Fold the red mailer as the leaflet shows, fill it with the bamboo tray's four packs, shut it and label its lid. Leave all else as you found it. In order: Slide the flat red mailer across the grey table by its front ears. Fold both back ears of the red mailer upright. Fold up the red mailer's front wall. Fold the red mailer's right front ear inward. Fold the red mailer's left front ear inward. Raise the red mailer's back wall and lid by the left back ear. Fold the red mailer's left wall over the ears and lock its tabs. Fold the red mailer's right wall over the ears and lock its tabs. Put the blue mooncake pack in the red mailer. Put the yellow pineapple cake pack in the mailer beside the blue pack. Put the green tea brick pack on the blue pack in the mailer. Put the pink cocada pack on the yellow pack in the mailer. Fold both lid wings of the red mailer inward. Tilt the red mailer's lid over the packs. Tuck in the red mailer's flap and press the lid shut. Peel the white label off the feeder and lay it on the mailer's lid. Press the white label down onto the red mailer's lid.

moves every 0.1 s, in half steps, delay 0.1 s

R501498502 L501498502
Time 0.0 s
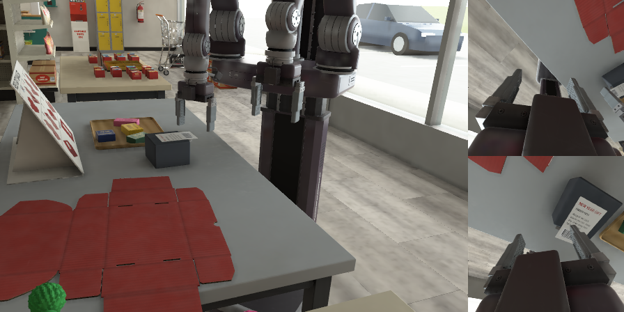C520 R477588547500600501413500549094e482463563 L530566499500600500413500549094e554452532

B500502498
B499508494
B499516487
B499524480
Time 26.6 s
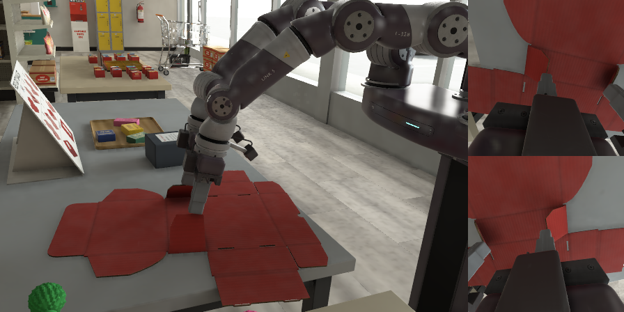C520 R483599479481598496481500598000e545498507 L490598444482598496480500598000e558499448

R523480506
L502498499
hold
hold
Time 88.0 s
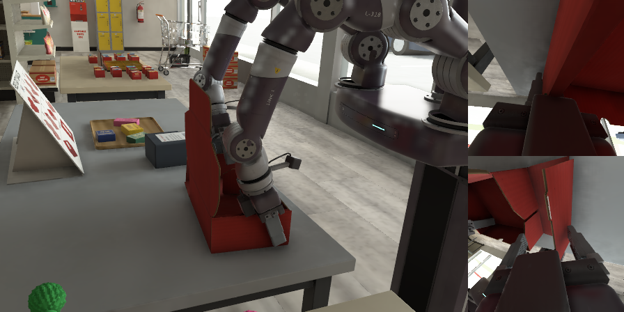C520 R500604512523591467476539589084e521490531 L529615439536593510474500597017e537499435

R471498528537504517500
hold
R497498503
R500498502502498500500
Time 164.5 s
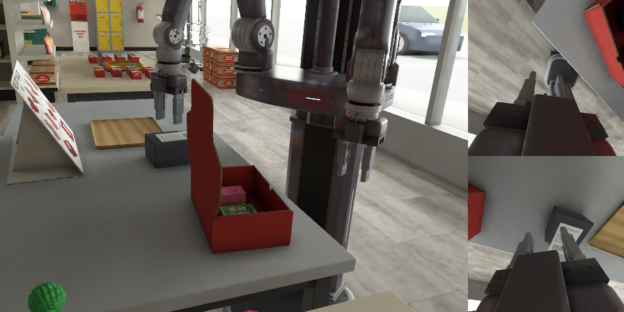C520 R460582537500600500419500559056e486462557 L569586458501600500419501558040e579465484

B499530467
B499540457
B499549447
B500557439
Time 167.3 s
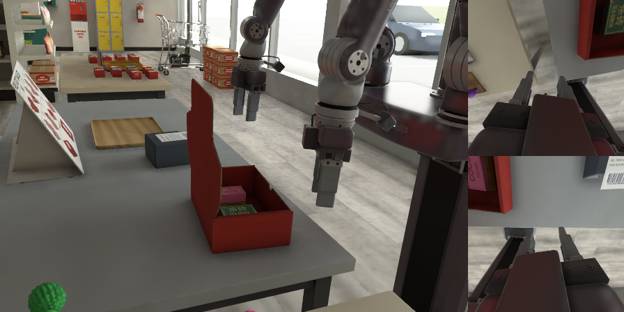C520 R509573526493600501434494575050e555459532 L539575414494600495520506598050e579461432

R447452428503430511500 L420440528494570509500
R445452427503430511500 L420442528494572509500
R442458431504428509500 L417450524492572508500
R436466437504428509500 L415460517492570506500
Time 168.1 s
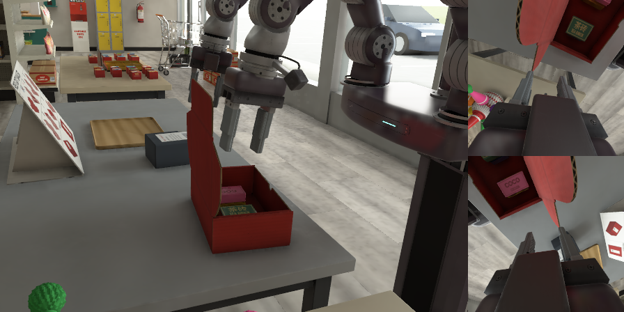C520 R481561501484599496403483484050e545465522 L503560419484599496592517535050e568465435

R473500493503478503500 L474500495496522501500
L494498498
hold
hold
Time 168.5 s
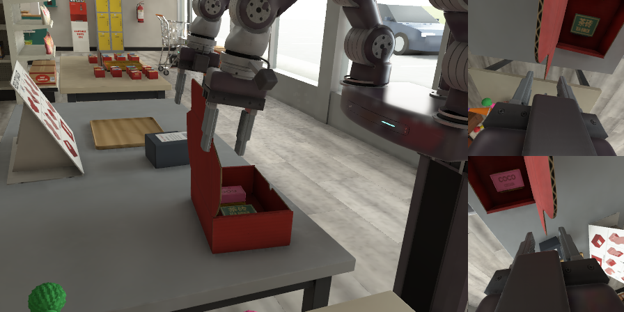C520 R478561500483598496405482475050e543467522 L500561419483598496595517525050e566467435

L502500499500500500500
hold
R500500500 L502498501
hold
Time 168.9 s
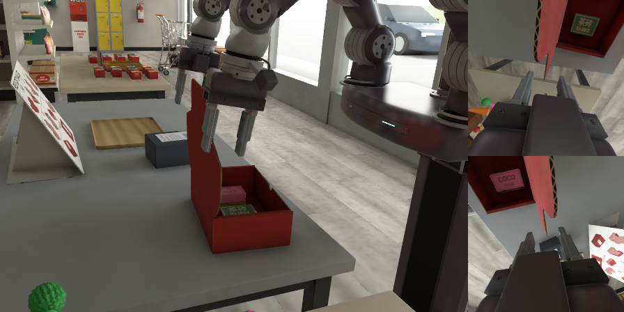C520 R477562500483598496405482475050e543467522 L499561419483599496595517525050e566467435

hold
hold
hold
R501516502 L501518498
R501536502 L501536498
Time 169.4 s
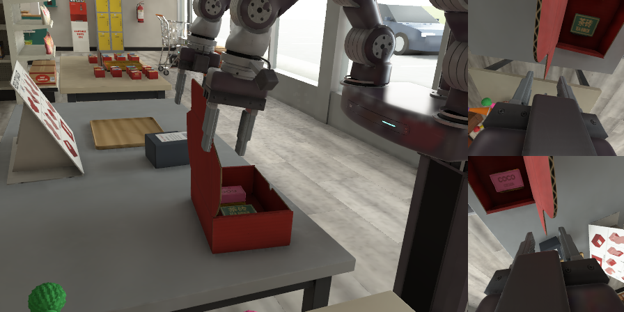C520 R477562500483598496405482475050e542467521 L499561419483598496595517525050e565467435

R501546502 L501546498
R501540502500500500500 L501542498
R503524503 L502526501
R504506501
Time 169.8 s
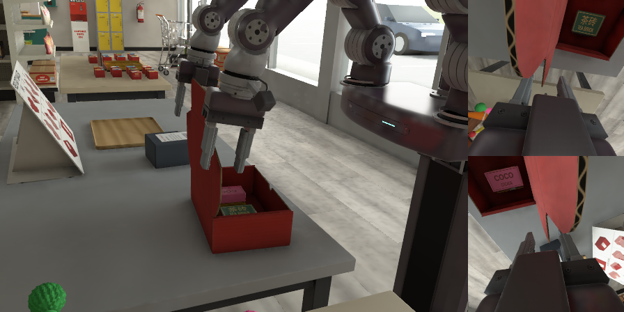C520 R477570501483599496405483475050e540471521 L499569418484599496595517525050e562471434

hold
hold
hold
hold
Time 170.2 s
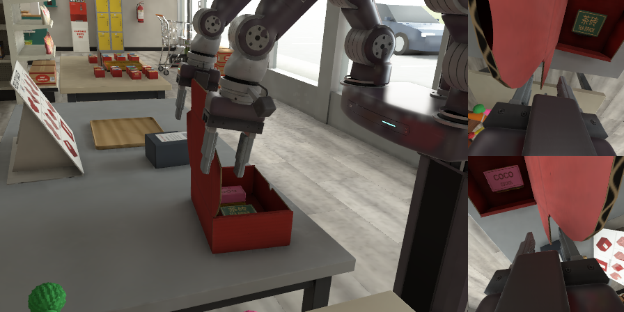C520 R477571501483598496405483475050e539471521 L499570418483598496595517525050e562471434

hold
hold
hold
R504496501500500500460 L504498501500500500460
R502498501500500500460 L502498501500500500460
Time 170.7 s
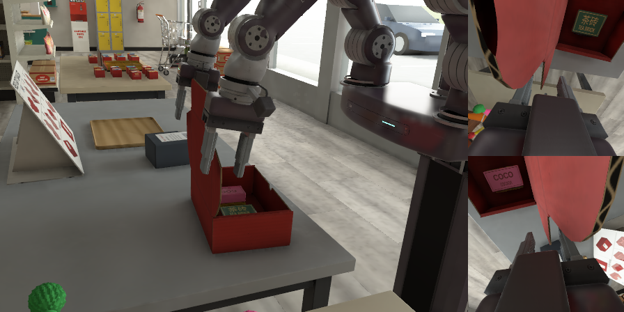C520 R477571501483598496405483475050e540471521 L499570418483598496595517525050e562471434

R502498501500500500460 L502498501500500500460
R502498501500500500482 L502498501500500500482
hold
hold
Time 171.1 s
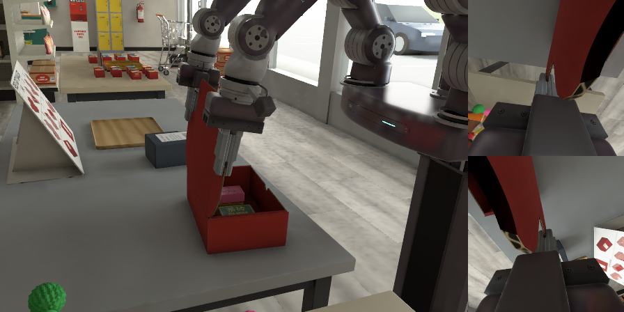C520 R477571501484599496405483475002e539471521 L499570418484599496595517525002e562471434

R508498502498508501500 L508498502501494502500
R518498503496520501500 L517500505503480503500
R530498504494536498500 L528500510508464502500
R540500504490552497500 L540502515510448501500
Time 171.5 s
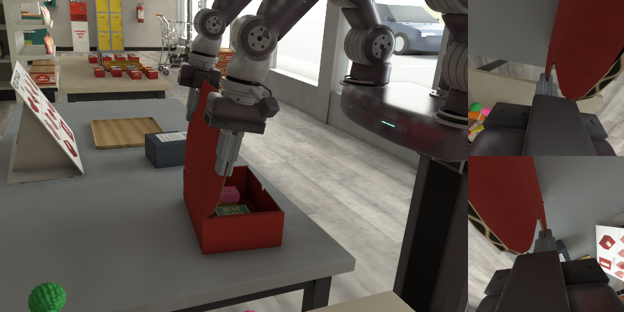C520 R479571501483598496403483485002e541469521 L501571419482598496592518535002e564470434

R545504502488562497500 L540504521512440501500
R544504499488564497500 L538506522512436501500
R539504494488564497500 L531504525512434501500
R534504488488564497500 L526504526512436501500
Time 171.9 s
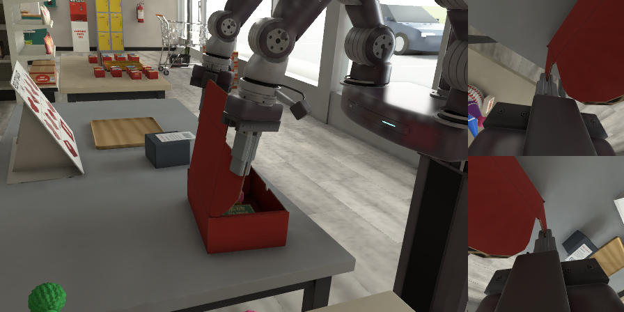C520 R488572502483598496406485529002e546466521 L509572423482598495568515572002e568467436

R531502485487566494500 L519504528512436501500
R527502482487566494500 L515502531512436501500
R522500479488564497500 L510500532512436501500
R521500477488564497500 L508500531514436504500
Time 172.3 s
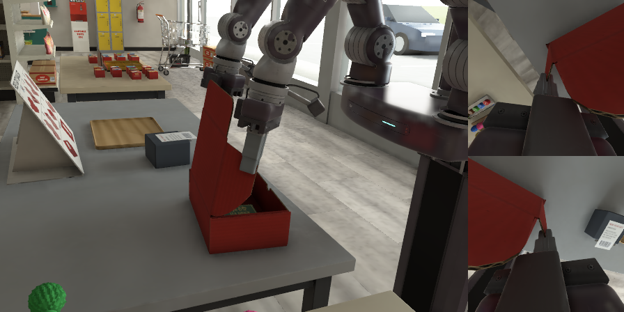C520 R494573498483599496430491571002e548466519 L512573428483598495526509596002e569466440

R519498474486564498500 L504500532514436504500
R515498473486564496500 L500500531514436504500
R511498474488558497500 L499498529512442503500
R508498479490546497500 L498500522510456503500
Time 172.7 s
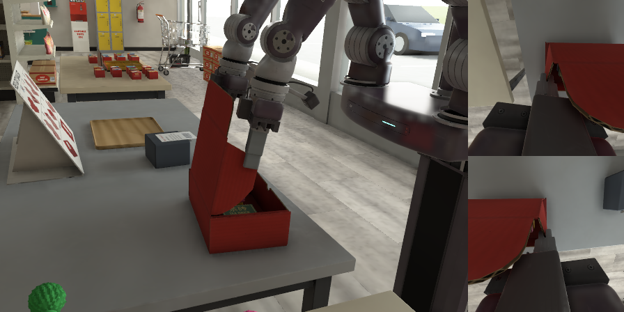C520 R497573493484599496469499595002e550466516 L512573434483598495480501598002e569465443

R506498487494528498500 L498498514506472502500
hold
R504498501498504501500 L501498502502496501500
R504498501
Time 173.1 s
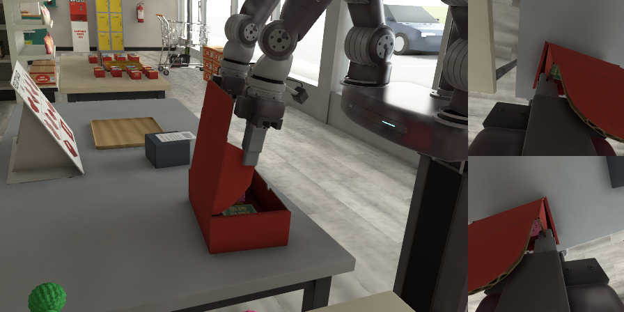C520 R497573491484599496486502599002e550466516 L512573437484599495463498593002e569466443

hold
R500498500499500502540 L502498501502500501540
R500498500499500502540 L502498501502500501540
R502498501500500500540 L502498501500500500540
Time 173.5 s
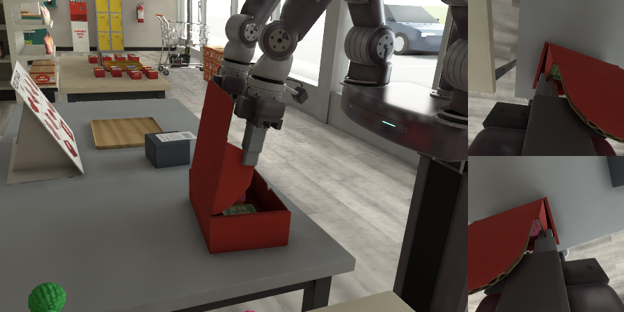C520 R497573491483599496486502599031e550466516 L512573437483599496464498593019e568466443

L504498501500500500521
hold
hold
hold
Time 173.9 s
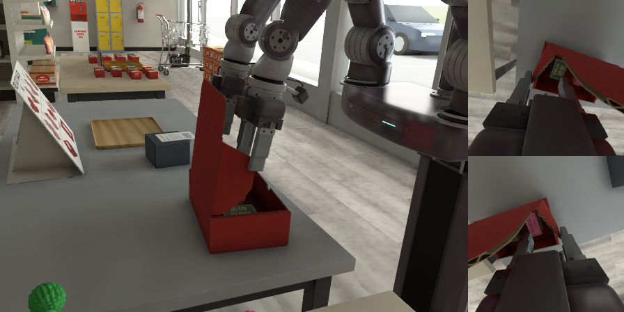C520 R497573491484599496486502599056e550466516 L512573437483599496463498593056e569466443

hold
R504484501500498500500 L504486501500502500500
R507462506502492501500 L508462500498506501500
R505444514494500498500 L509444490506500502500
R496440524484518492500 L506438477519482499500
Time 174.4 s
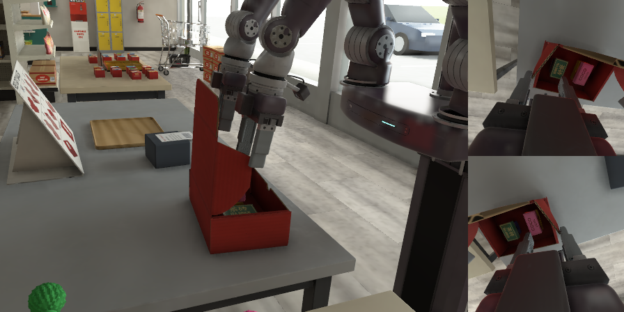C520 R498569492484599495483502599056e553462518 L513568437483598496466498594056e573462443

R480452530473538485500 L497450464532464498500
R467472532466552479500 L487472455540450498500
R461490531464558478500 L481490454542442499500
R463498531464560478500 L481498454542438497500
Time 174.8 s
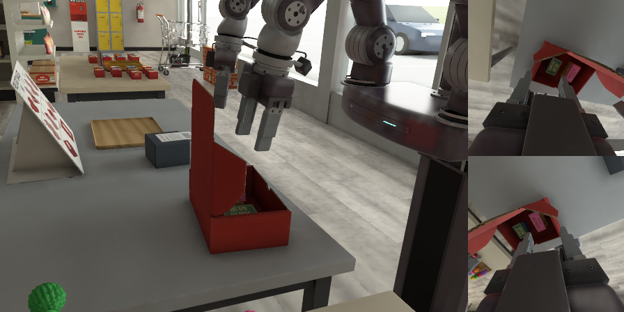C520 R493560498491597479515522596056e550462527 L511560429482597515440478577056e574462434

R465504530463560476500 L484504459542440497500
R468514527464560472500 L485516463545440495500
R470532521467558468500 L484534467544442489500
R469552515468556467500 L481552470545444485500
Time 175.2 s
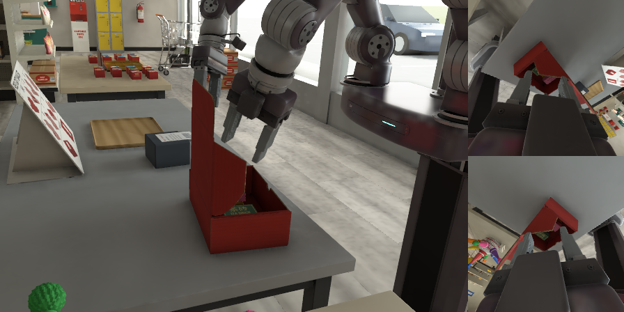C520 R486562503495591460554536576056e543466533 L508561421476591533416463540056e571466425

R472556511471548469500 L481556476541452486500
R479546509478538475500 L488546482532462490500
R490528506486524484500 L494528490520476493500
hold
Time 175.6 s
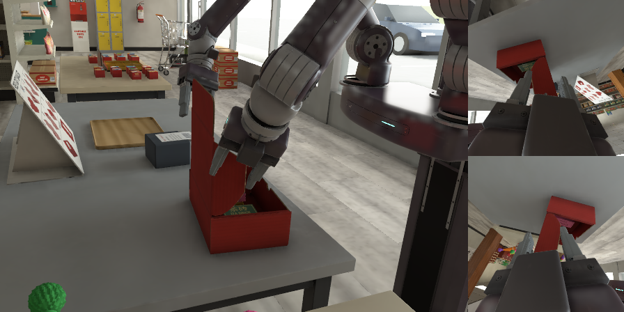C520 R479573505498582442585532542056e531478539 L503573416470581550405468495056e564480413

hold
hold
R502500501500500500500 L502500501500498500500
hold
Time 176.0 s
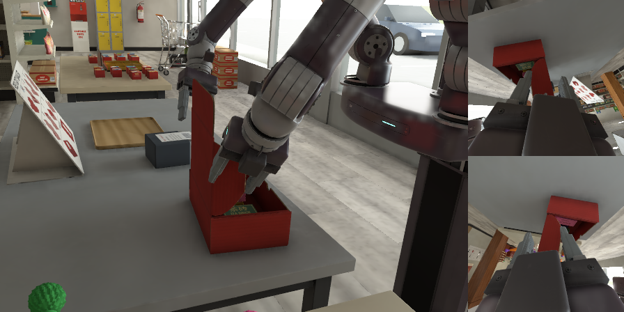C520 R480574505498581441586531539056e531479539 L503573416469580551405469492056e564480413

hold
R509498473 L496498530
R516500446 L491496558498500499500
R517500443 L490496561
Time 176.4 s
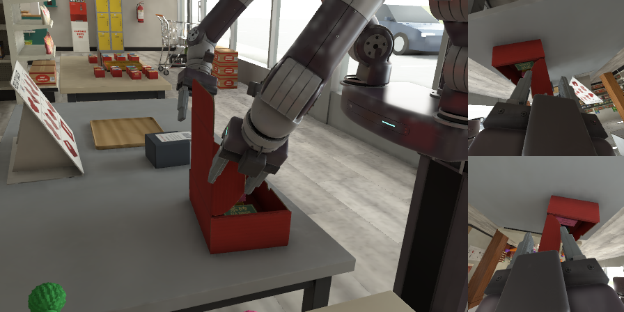C520 R480574503498581441587531539056e531479538 L503574417469580551405469491056e564480414

R515498452 L490498551
R514498456 L490500545
R511498459 L491498541
R509498475 L497498526
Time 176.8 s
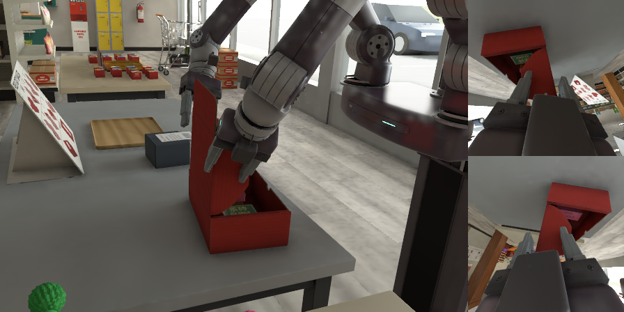C520 R483574491498581441586531540056e533478531 L500574430469581550405469491056e562477422

L501498511
hold
hold
R502498501500502500461 L501498502500500500461
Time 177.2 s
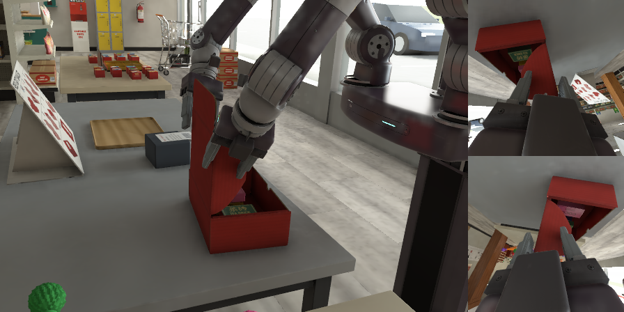C520 R484574489498581441586531540056e533477530 L500573432469581550405469491056e562477422

hold
hold
R502498499 L504500501501500502497
R501498498 L502498501
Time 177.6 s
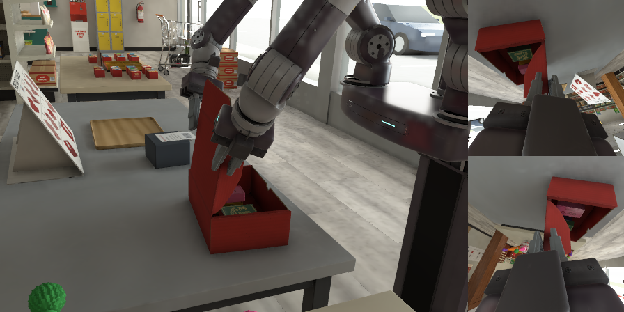C520 R484574489498581441587531539019e533477530 L499573432469581550405469492018e562477422

R497494495 L496494501500500500500
R498490493499500502500 L493490504
R514492495497502505500 L510494511499498504500
R533500500496506507500 L529500514499494510500
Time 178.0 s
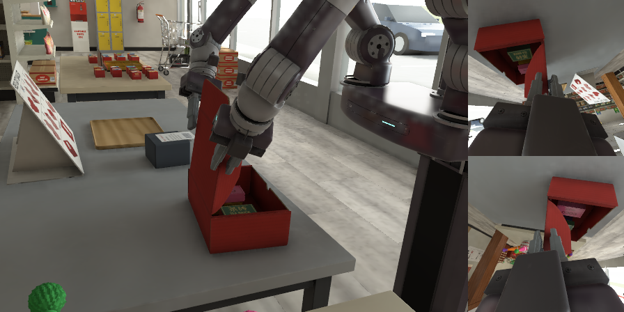C520 R483573489497581442587531539019e534476530 L499572432469581550405469492017e562476423

R548508507495508511497 L543508516498490514500
R551514510494510515500 L547514517498488516500
R549522509495512517500 L547522517496488515500
R545530508496512515500 L544530514496488515500
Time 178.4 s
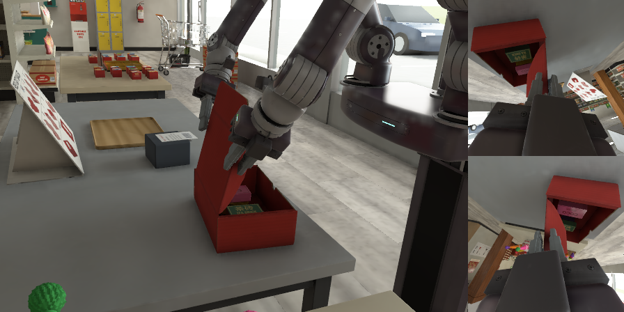C520 R492575491486578439586541532017e541473532 L507575435458578545410460486017e569473425

R542536507496512515500 L540536513495488517500
R537540508494512515500 L536540512495488517500
R533544507496512515500 L533542509496488515500
R531546506496512515500 L531546508496488515500
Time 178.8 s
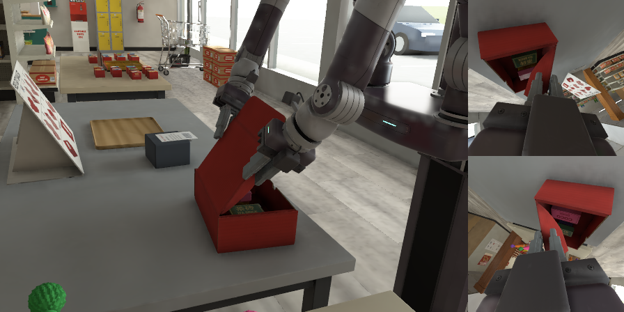C520 R500583493472574439583551523018e547478532 L515582437445574539417448480018e574478427

R528548505496510515500 L527548507496490515500
R523546506496510514500 L523546506497492512500
R515530504 L515530504498494506500
hold
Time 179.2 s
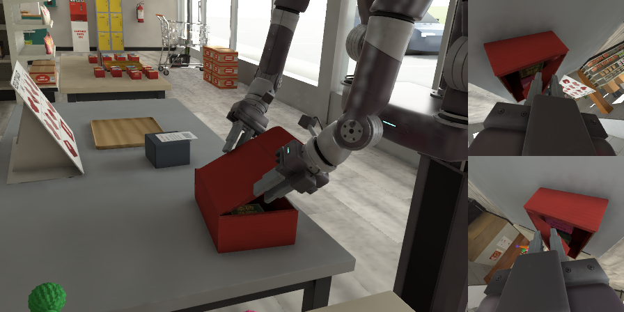C520 R504592494459568440578561516020e549486532 L520591438435569532424440476020e575486427

L505504503501500498505
hold
hold
R505502497
L503502505501502498507
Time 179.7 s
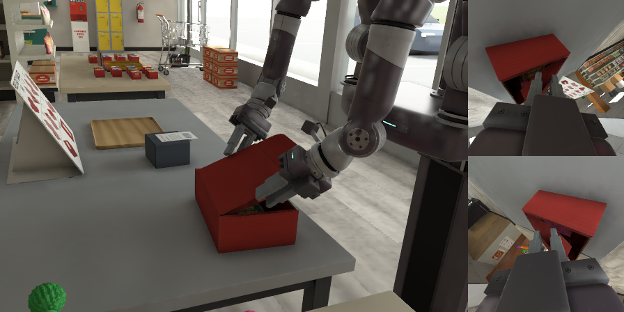C520 R505592494459568440578561516020e549486532 L520592438434568531425439475019e576486427

hold
hold
R505502497501500498510 L503502505501500496510
R505502497501500498508 L503502505501500496509
hold
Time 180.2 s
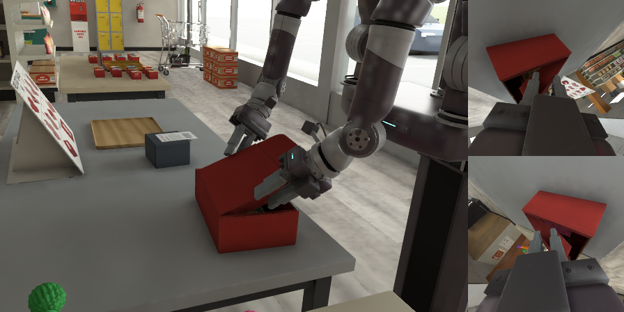C520 R505593494459569440578561516030e549487532 L520592438435569531424440475030e575486428

L502500501502502501500
R497500520 L507500481
R489500555 L516500448
R490492561502496501500 L514498440496506501500
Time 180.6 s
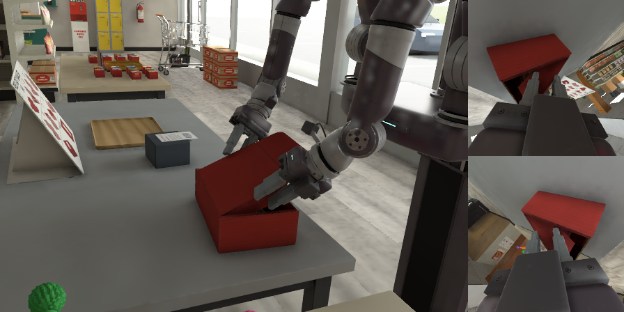C520 R504593497459569440578560516028e548487536 L521592435435569533424440476028e576486424

R500478537508490502500 L500496461487518503500
R510460517515484504500 L484494481478534505500
R518444511521476506500 L474492487469550508500
R522434510526472505500 L469490484462560511500
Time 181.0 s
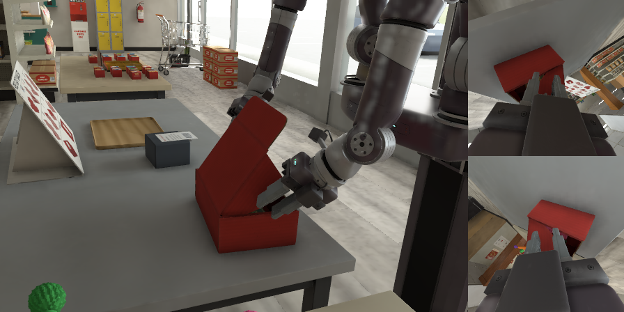C520 R504587504463572442575560527028e551478539 L520591428439571536423436496028e575486419

R522430512528470505500 L468490481460562510500
R522428512525470507500 L468488481462562511500
R522430512525470507500 L468490481462562511500
R522430512528468505500 L468490481460562510500
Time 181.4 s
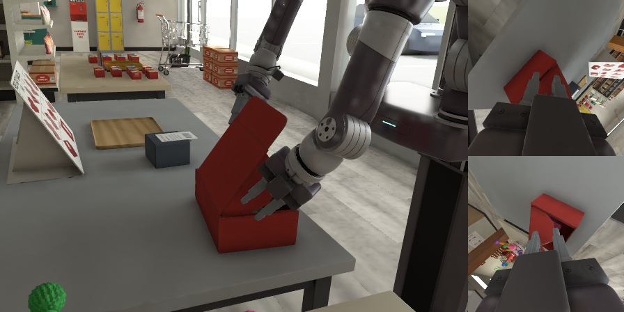C520 R509573507471581449564556552028e561463538 L513589424451577541439436547028e570486418

R521430514528468505500 L467490483460562510500
R522432510528468505500 L469492485462562511500
R522434502527468507500 L470492490464562511500
R522440489527466507500 L469494498464562511500
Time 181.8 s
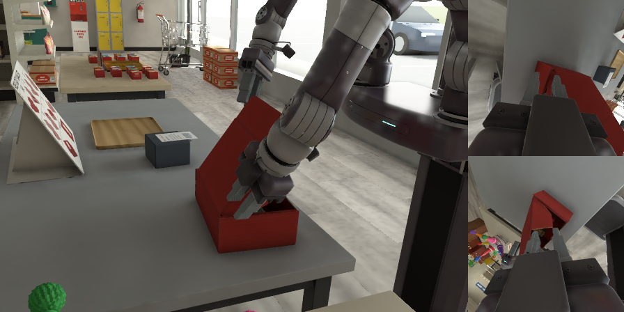C520 R513558509477589460547546576028e571452536 L505588420464585538474452584028e565486419

R521450475527464507500 L467496506466564510500
R519464460527464507500 L468500518466566510500
R515476444525466509500 L468502535470566511500
R515486436523466508500 L469506554473566509500
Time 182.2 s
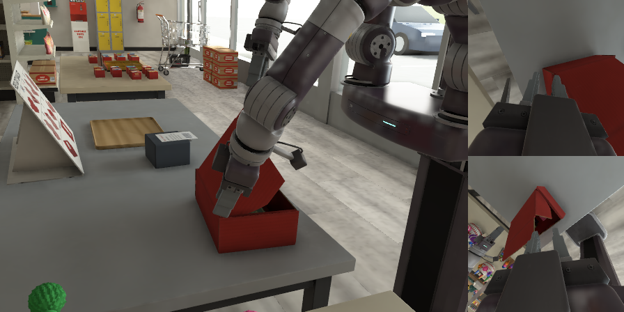C520 R516549503480594473523531592028e577447533 L498588422474591531521474594028e559489424

R514492431521468508500 L471508569475568508500
R514496431521470508500 L473512578476570506500
R515498429519470507500 L472512582478570506500
R513496429519470507500 L472514582478568506500
